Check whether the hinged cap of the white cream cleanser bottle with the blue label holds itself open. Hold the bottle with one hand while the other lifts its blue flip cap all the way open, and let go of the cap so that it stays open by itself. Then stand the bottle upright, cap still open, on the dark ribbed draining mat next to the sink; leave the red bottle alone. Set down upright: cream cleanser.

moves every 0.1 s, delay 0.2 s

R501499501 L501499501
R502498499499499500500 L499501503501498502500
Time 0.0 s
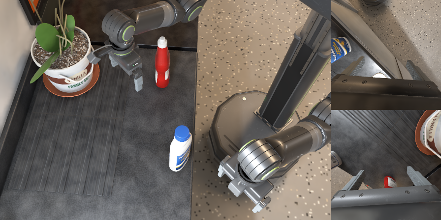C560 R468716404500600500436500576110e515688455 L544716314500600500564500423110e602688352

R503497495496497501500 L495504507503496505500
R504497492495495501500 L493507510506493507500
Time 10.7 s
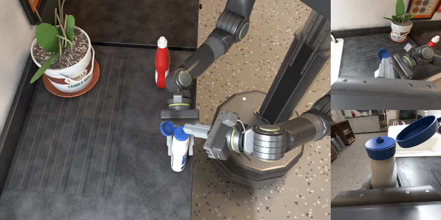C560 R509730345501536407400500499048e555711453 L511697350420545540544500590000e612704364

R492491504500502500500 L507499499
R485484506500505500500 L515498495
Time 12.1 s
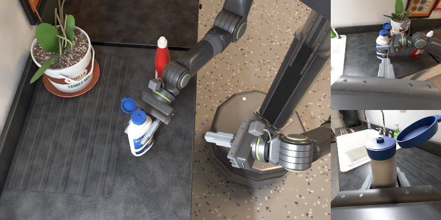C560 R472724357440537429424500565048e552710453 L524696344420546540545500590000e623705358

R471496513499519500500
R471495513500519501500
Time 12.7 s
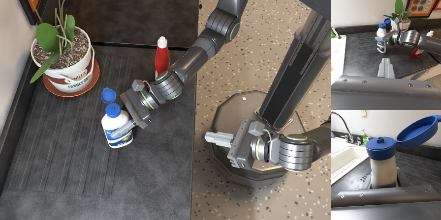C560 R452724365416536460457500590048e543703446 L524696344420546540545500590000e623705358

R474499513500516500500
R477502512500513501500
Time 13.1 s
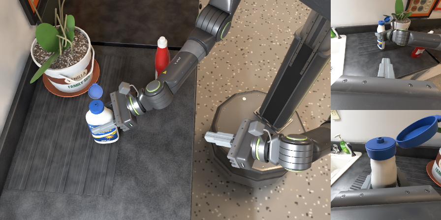C560 R440725369408535481480500598048e534692439 L524697344420546540544500590000e623705358

R496506505500500500500
R499504504
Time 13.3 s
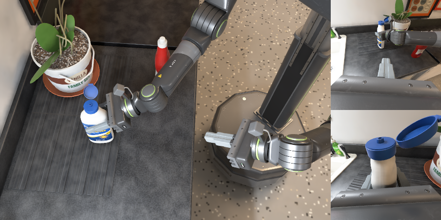C560 R438728371408536483482500598048e531689438 L524697344420546540545499590000e623705358

R501501503
hold
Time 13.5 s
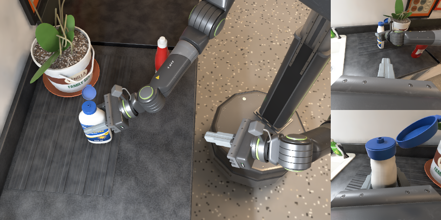C560 R437729371408536483481500598048e530686437 L524696344420546540545500590000e623705358

hold
hold
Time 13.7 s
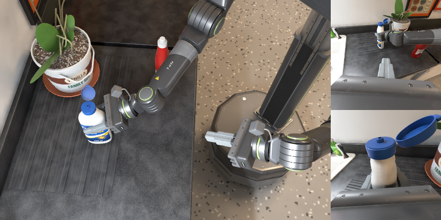C560 R437729371408535483481500598048e529685436 L524696344420545540545500590000e623705358

R502497503500500500500
hold
hold
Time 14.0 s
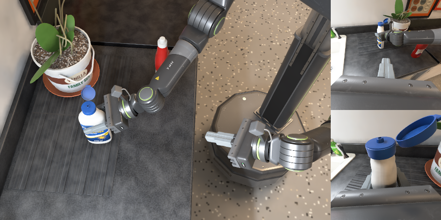C560 R437729371408535483481500598047e529685436 L524696344420546540545500590000e623705358

hold
R502498504499500500527
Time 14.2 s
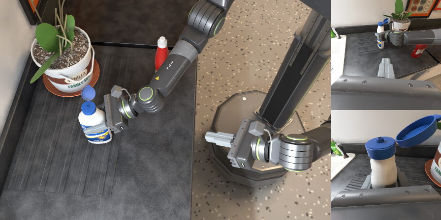C560 R437729371408535483481500598047e530685436 L524696344420546540545500590000e623705358

hold
R501498503500500500500
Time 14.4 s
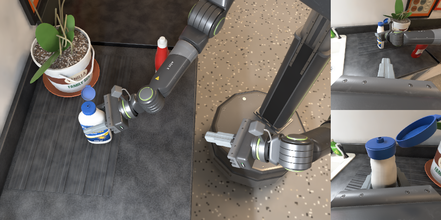C560 R437729371408535483481500598047e530686436 L524696344420545540545500590000e623705358

hold
hold
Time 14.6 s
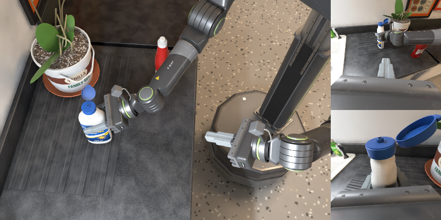C560 R437729371408535483482500598051e529685436 L524696344420545540545500590000e623705358

hold
R503497504500500500516 L501498502499500500540
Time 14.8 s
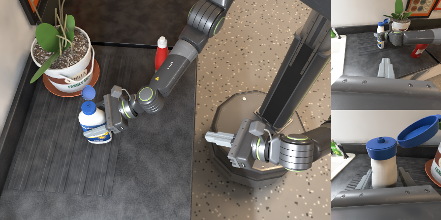C560 R436729370408535483482500598075e529685436 L524697344420546540545500590000e623705358

R509496505 L501498502499500500540
R518494507 L501499502500500500540
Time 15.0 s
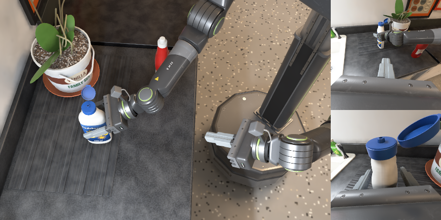C560 R436729370408535483482500598088e529685436 L524696344420546540545500590000e623705358

R528490509 L501499502500500500540
R534484509500500500500 L501499501500500500540
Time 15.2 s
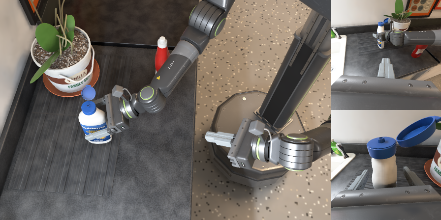C560 R440729371408535483481500598091e533691439 L524696344420546540545500590000e623705358

R536481509 L501499501500500500540
R535480509 L501499501500500500540
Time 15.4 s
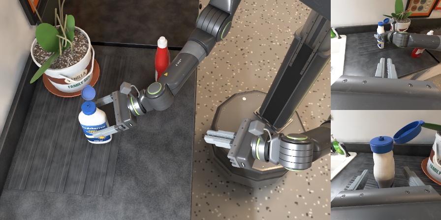C560 R447726373408536483481500598091e541699442 L524696344420546540545500589020e623705358

R528483508 L500499501500500500540
R519488506 L500499501500500500531
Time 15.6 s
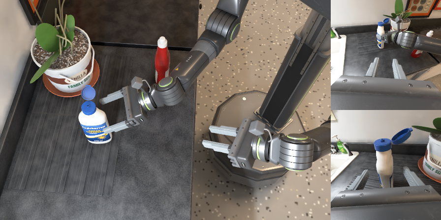C560 R455721374408536482481500598091e548703444 L524696344420546540545500589049e623705358

R510493503
hold
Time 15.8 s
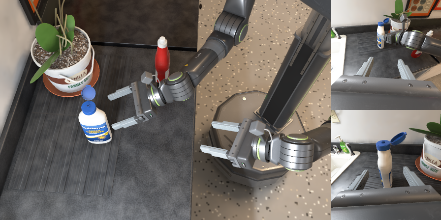C560 R459719375408536482481500598091e553705445 L524696344420546540545500589078e623705357

R500499502
L500499502
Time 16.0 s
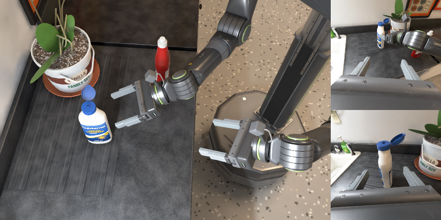C560 R460718375408536483481500598091e554705444 L524696344421546540545500589080e623705357

hold
hold
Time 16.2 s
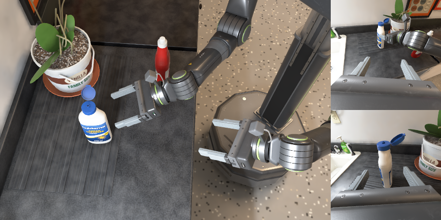C560 R460718375408536483481500598091e554705445 L524696344421546540545500589080e623705357

L501499502
L501499502
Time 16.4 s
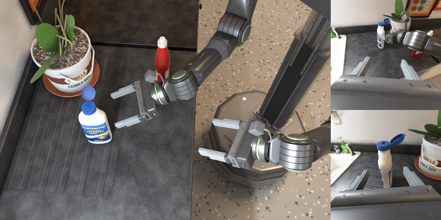C560 R460718376408536483481500598091e554706445 L524696344420546540545500589080e623705357

L501499502
hold
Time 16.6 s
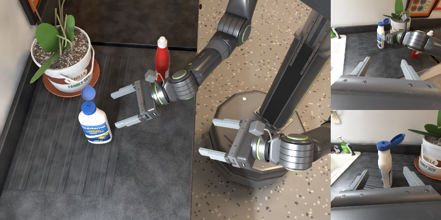C560 R460718376408536483481500598091e554706445 L524696344420546540545500589080e623705358

hold
hold
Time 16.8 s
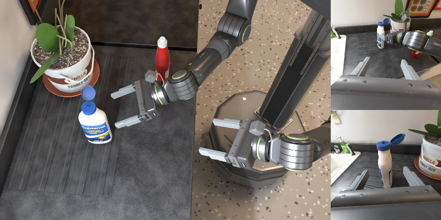C560 R460718375408536483481500598091e554706445 L524696344421546540545500589080e623705358

done
